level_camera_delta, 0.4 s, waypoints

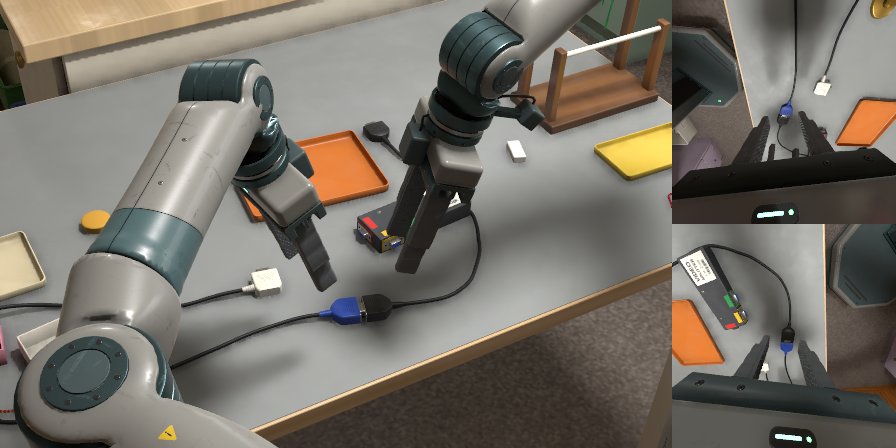R 83 762 858, -27 96 -3, 12 0 -99, 54. L -28 738 801, 27 95 18, -57 1 82, 54. Camera 860, 0 65 76, 100 0 0

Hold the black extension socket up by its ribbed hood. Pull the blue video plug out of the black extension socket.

R471536484499493505500 L545559535504549492500
